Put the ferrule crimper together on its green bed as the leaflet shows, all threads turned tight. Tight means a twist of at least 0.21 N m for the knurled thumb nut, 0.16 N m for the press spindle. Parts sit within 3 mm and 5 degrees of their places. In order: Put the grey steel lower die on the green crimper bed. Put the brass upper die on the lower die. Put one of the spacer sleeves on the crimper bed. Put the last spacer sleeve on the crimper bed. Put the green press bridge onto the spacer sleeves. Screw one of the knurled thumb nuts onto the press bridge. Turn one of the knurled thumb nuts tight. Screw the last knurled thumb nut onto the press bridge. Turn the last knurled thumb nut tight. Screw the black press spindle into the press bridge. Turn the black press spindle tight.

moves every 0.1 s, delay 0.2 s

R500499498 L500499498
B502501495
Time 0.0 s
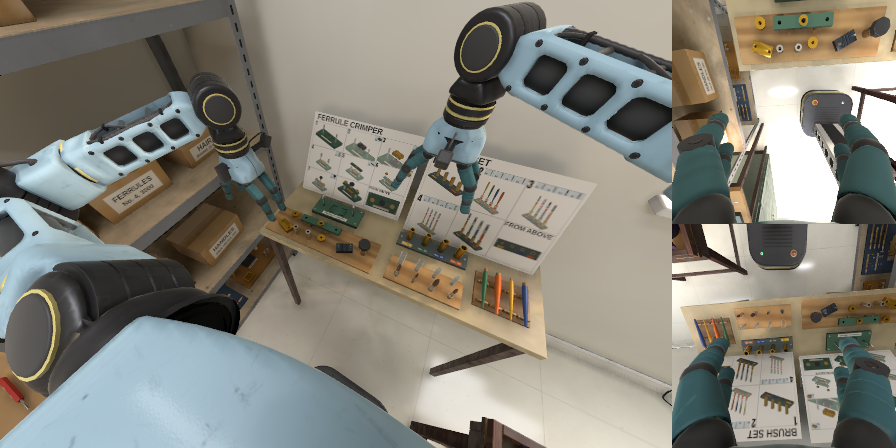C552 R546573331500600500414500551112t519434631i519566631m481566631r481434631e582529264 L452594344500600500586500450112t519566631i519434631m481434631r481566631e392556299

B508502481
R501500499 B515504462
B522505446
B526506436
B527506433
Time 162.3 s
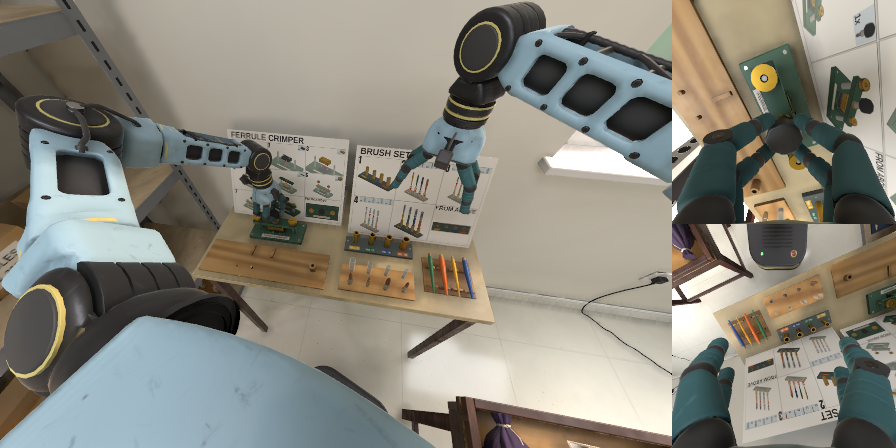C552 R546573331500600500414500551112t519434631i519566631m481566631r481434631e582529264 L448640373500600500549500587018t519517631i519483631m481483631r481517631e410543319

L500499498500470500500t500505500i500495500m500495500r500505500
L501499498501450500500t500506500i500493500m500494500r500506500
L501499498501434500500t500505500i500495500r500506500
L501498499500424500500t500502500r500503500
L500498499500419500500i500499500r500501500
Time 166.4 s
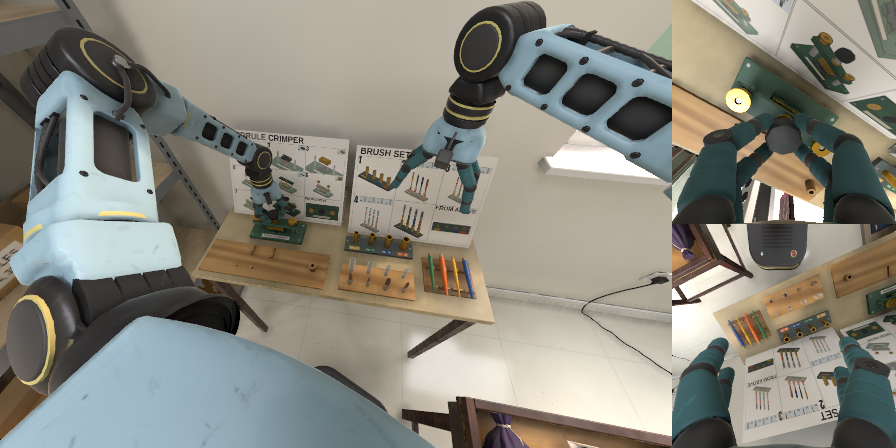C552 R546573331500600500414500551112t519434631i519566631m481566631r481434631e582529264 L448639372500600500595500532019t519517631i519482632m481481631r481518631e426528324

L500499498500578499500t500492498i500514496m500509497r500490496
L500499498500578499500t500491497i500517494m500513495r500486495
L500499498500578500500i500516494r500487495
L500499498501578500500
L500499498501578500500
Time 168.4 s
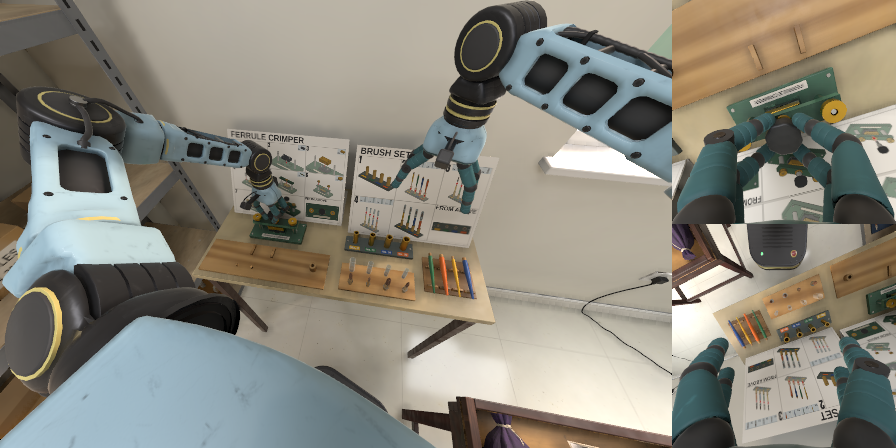C552 R546573331500600500414500551112t519434631i519566631m481566631r481434631e582529264 L448640372500600500419500558016t519516631i519483631m481483630r481517631e412541320

L500499498501578500500e503498502
L500499498501577500500
L500499498500569500500
L500499498500558500500
L501499498500539500500
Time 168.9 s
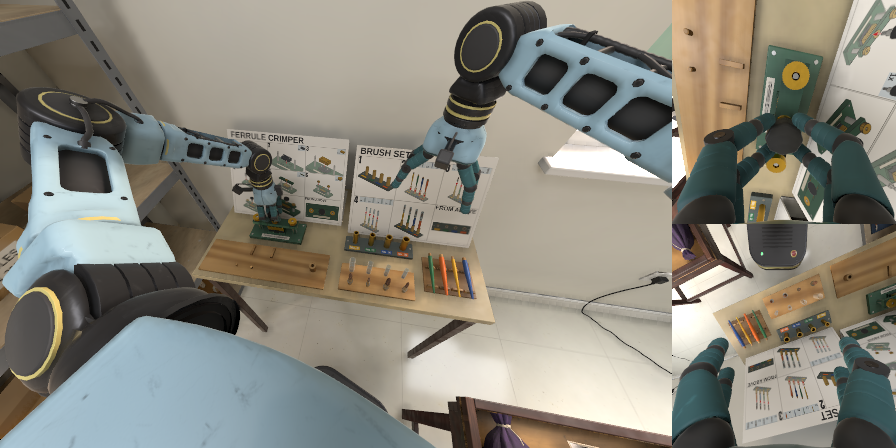C552 R546573331500600500414500551112t519434631i519566631m481566631r481434631e582529264 L448640372500600500507500600016t519516631i519483631m481483630r481517631e412541320

L501499498500522500500
hold
Lt499493497i500513495m500509497r500489496
Lt499492497i500514495m500510496r500487495
hold
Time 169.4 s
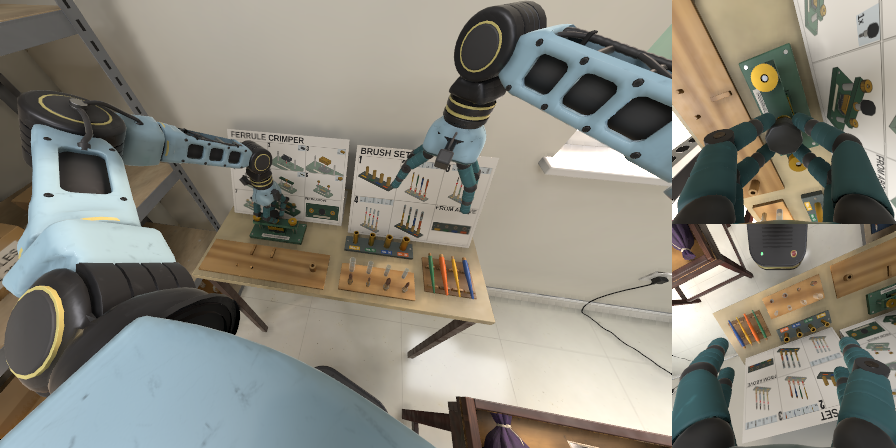C552 R546573331500600500414500551112t519434631i519566631m481566631r481434631e582529264 L448640372500600500548500588016t519516631i519483631m481483630r481517631e412542320

Lt499494498i500511496m500508497r500490497
L500498498500499500500t500498499i500504499m500503499r500497499
L500498498500496500500t500501500i500499500m500499500r500501500
L500498498500484500500t500503500i500497500m500497500r500503500
L500499498501470500500t500505500i500495500m500495500r500505500
L500499499501451500500t500507500i500493499m500493500r500507500
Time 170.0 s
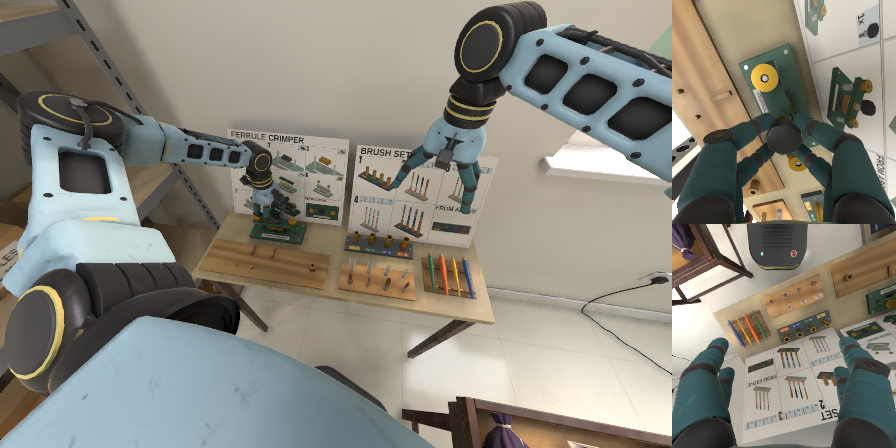C552 R546573331500600500414500551112t519434631i519566631m481566631r481434631e582529264 L448640372500600500547500588019t519517631i519482632m481482631r481518631e412542320

L500499499501436500500t499506500i500494499m500496500
L500499499500426500500t499503500i500497499r500503500
L500499498500422500500i500499500
L501499498500420500500t500499500
L501499498500420500500e510491505
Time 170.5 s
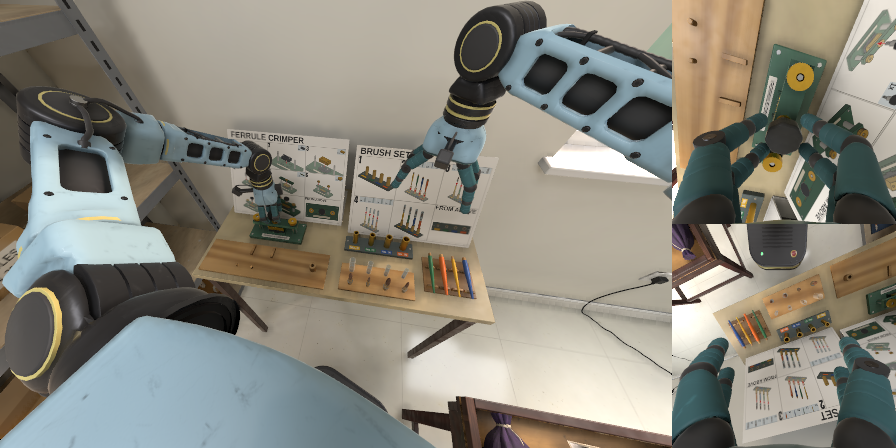C552 R546573331500600500414500551112t519434631i519566631m481566631r481434631e582529264 L448640373500600501479500598033t518525631i519475631m481476631r481525631e412541320

L501499499500420500500i500501500
L500499498500420500500
L500499498500420500500
L500498498500419500500e511492505
L500498499500419500500
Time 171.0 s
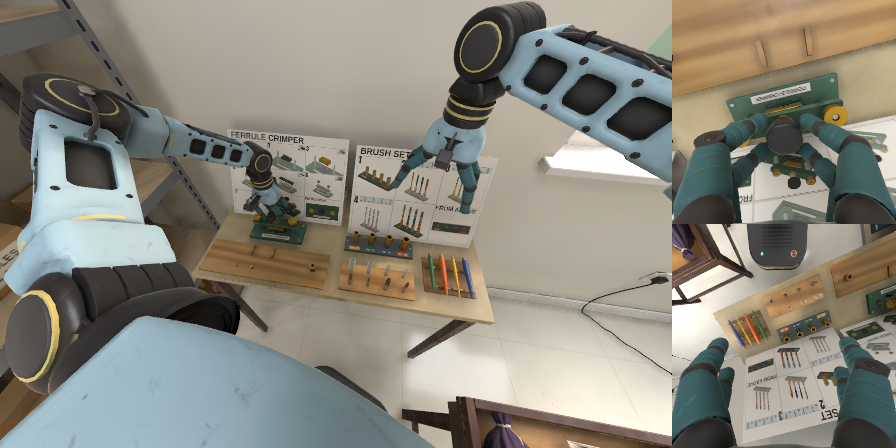C552 R546573331500600500414500551112t519434631i519566631m481566631r481434631e582529264 L448640372500600500404500530032t519524631i519476631m481476631r481525631e415538321

L500499499500421500500e514489505
L500499499500429500500
L500499499500441500500
L500499498500461500500
L500499498500478500500
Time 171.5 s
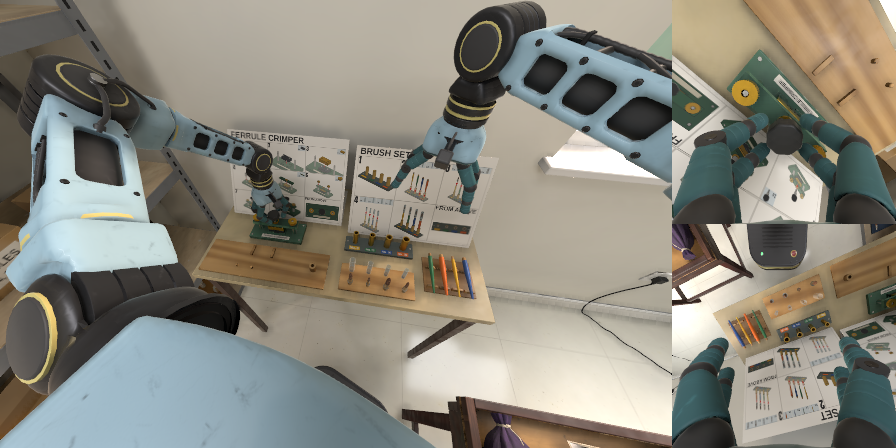C552 R546573331500600500414500551112t519434631i519566631m481566631r481434631e582529264 L448640372500600500425500434032t519524631i519476631m481476631r481525631e419534323

hold
hold
hold
hold
L500498498500501500500t500496500i500505500m500504500r500495500
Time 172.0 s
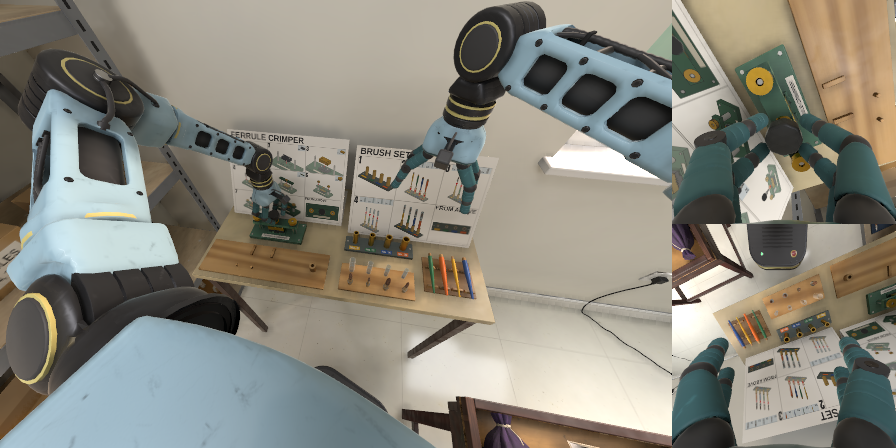C552 R546573331500600500414500551112t519434631i519566631m481566631r481434631e582529264 L448640372500600500445500416032t519524631i519476631m481476631r481525631e420533323

L500498498500504500500
L500499498500514500500t500496500r500495500
L500499499501526500500t500496500i500504500m500504500r500495500
L500499499501545500500t500496500i500504500m500504500r500495500e495506499
L500499499500561500500t500496500i500505500r500495500
L501499498500573500500t500499499i500504498m500503499r500496498
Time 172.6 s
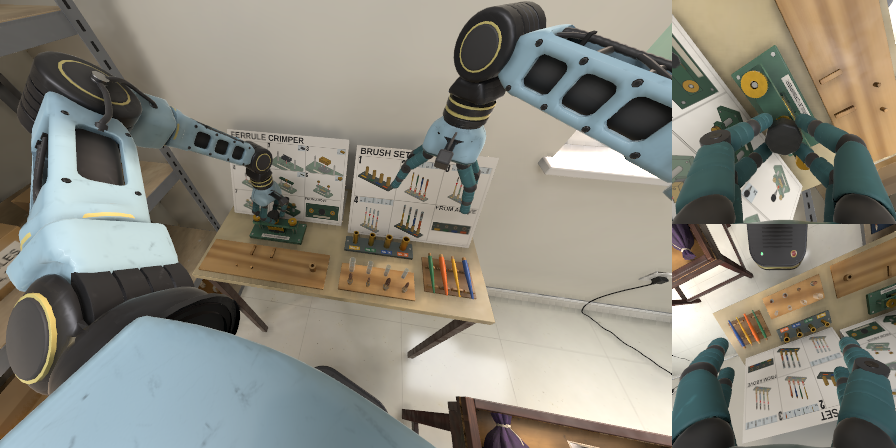C552 R546573331500600500414500551112t519434631i519566631m481566631r481434631e582529264 L448640372500600500433500426022t519519631i519481631m481481631r481519631e419533323

L501499498500578500500t500494498i500511496m500509497r500489496
L500499498500581500500t500490496i500517493m500516494r500483493
L500499498500582500500t500489496m500516494r500482493e493509498
L500499498500582500500
L500499498500582500500r500483493
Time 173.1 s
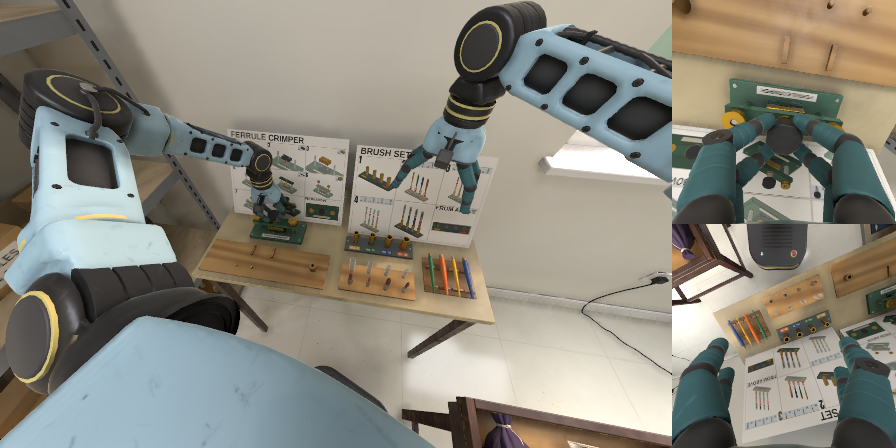C552 R546573331500600500414500551112t519434631i519566631m481566631r481434631e582529264 L448640372500600500401500513017t519516630i519483630m481483630r481517631e416537321

L501499498500582500500t499491497
L500498498500582500500
L500498498500582500500
L501498498500580500500
L501498498500572500500
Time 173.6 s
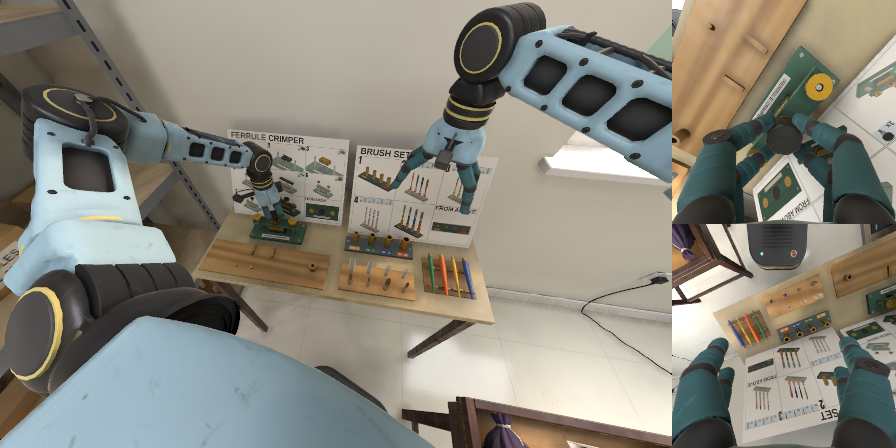C552 R546573331500600500414500551112t519434631i519566631m481566631r481434631e582529264 L448641372500600500455500589016t519516630i519484630m481484630r481517631e413540321

L500498498501560500500
L500498499501541500500t498493497i500516493m500511495
hold
L501498500500512500500
L500498500
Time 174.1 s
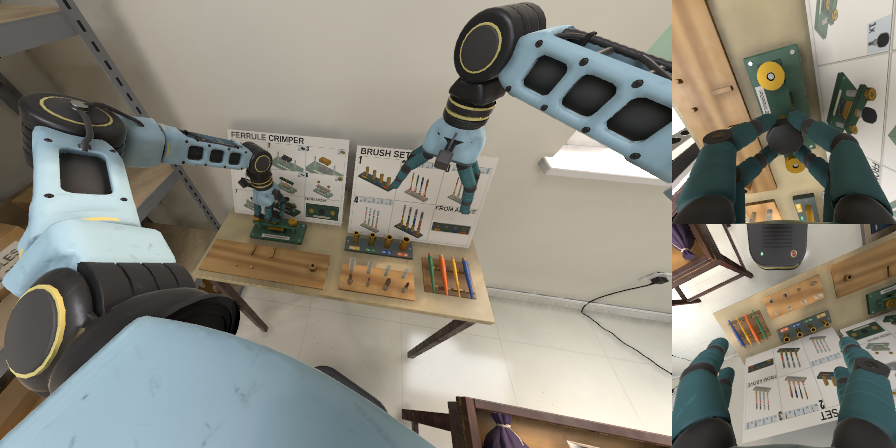C552 R546573331500600500414500551112t519434631i519566631m481566631r481434631e582529264 L448641372500600500542500591011t522511629i519484630m481488629r481517631e411542320

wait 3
Lt497496498i500515494m500509496
Lt497500499i500510496m500504498r500490496
Lt497508501i500499499m500494501r500501499
Lt497514502i500491501m500487502r500509501
Lt497514502i500491501m500485502r500510501
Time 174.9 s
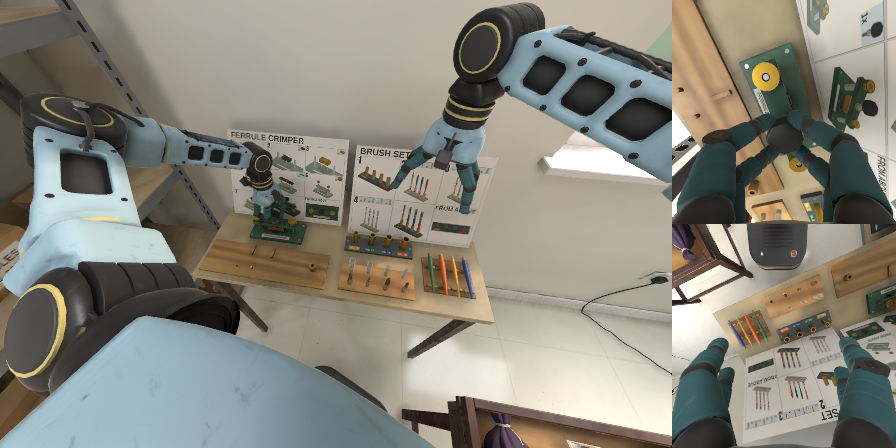C552 R546573331500600500414500551112t519434631i519566631m481566631r481434631e582529265 L448641372500600500547500588012t523511629i519483630m481488629r481517630e411543320

Lt498512502i500491501m500486502r500510501
Lt498504500i500495500m500493500r500505500
Li500499500m500498500r500502500
Lt500498500m500501500
L501494498m500502500
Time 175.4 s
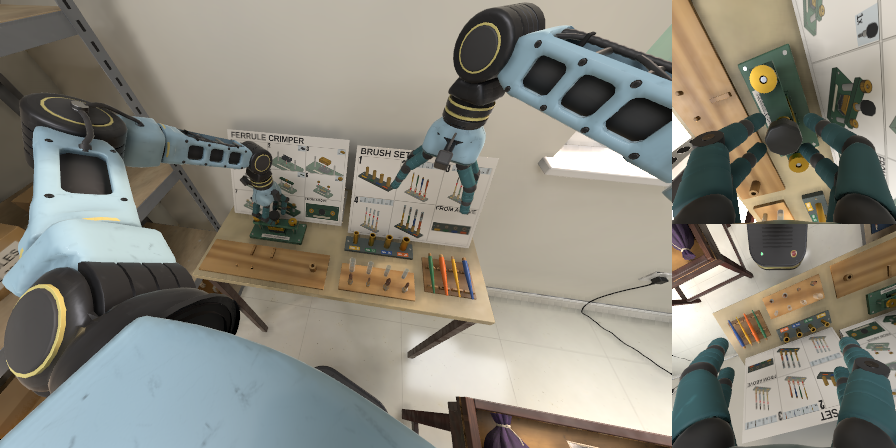C552 R546573331500600500414500551112t519434631i519566631m481566631r481434631e582529264 L448641372500600500549500587038t519528631i519473631m481472631r481527631e411542320

L500488498
L500477498
L500466497
L499454491
L497447483
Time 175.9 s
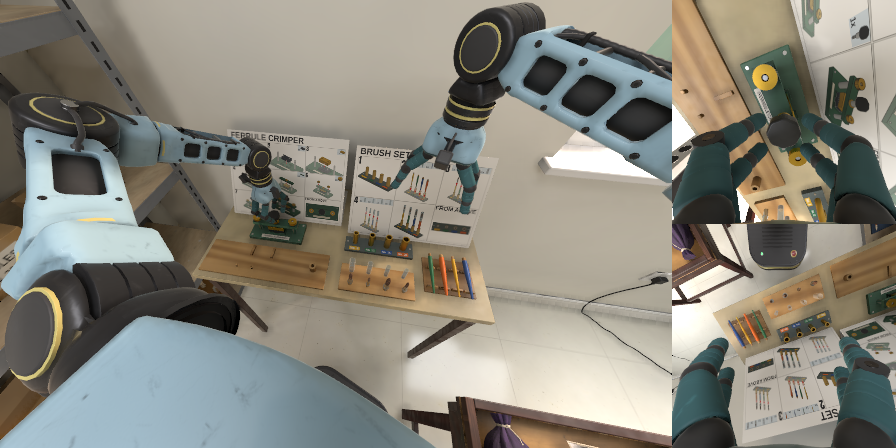C552 R546573331500600500414500551112t519434631i519566631m481566631r481434631e582529264 L448637372500600500549500587036t519526631i519474631m481474631r481527631e410542319

L494443470
L494445458
L494453451
L494462449
L494474457
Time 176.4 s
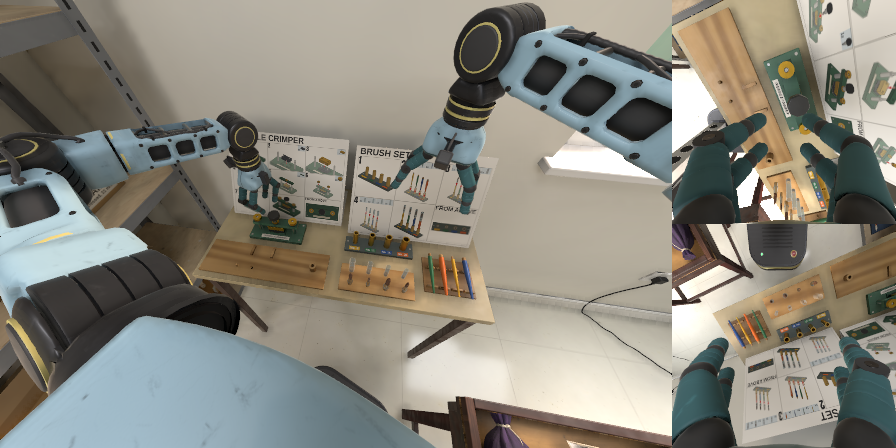C552 R546573331500600500414500551112t519434631i519566631m481566631r481434631e582529264 L446619366501600501549499587036t519526631i519474631m481474631r481527631e398549307

L494483467e496528481
L496490479r500499500
hold
hold
hold
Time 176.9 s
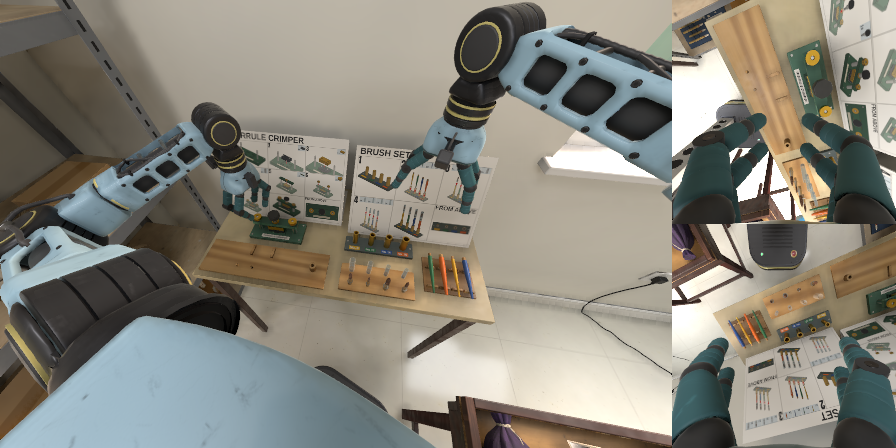C552 R546573331500600500414500551112t519434631i519566631m481566631r481434631e582529265 L445608351501600501549499587036t519526631i519474631m481474631r481526631e394571296

hold
hold
hold
hold
hold
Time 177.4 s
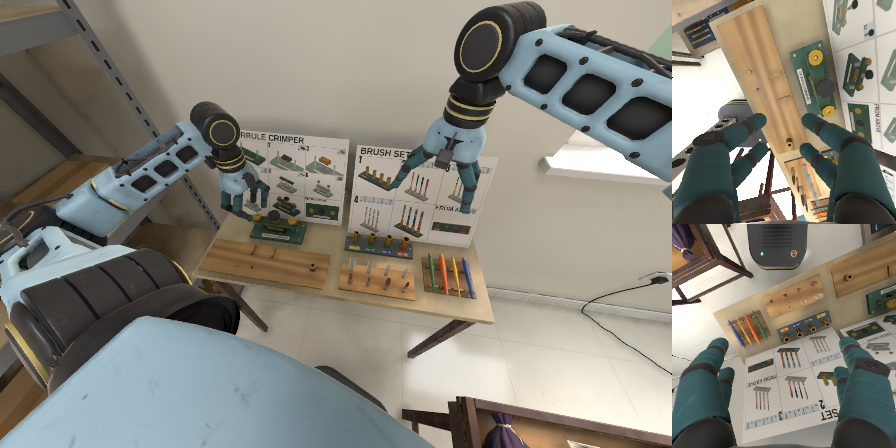C552 R546573331500600500414500551112t519434631i519566631m481566631r481434631e582529264 L444608350500600500549500587036t519526631i519474631m481474631r481526631e393571296

hold
hold
hold
hold
hold
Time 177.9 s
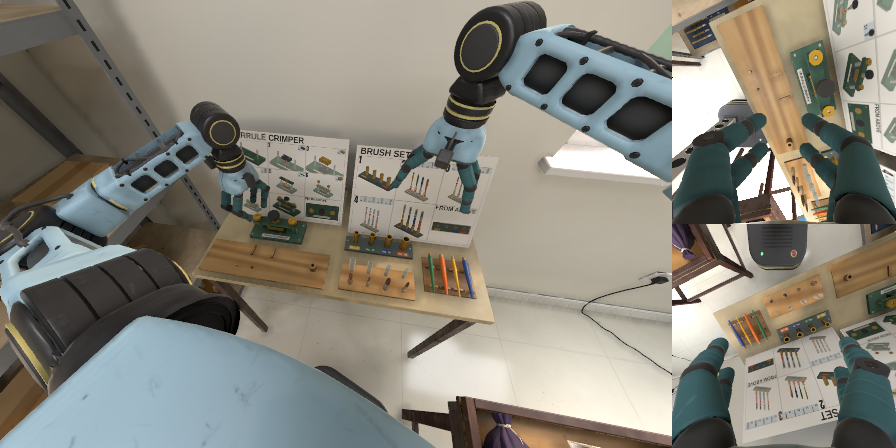C552 R546573331500600500414500551112t519434631i519566631m481566631r481434631e582529264 L444608350500600500549500587036t519526631i519474631m481474631r481526631e393570296

done
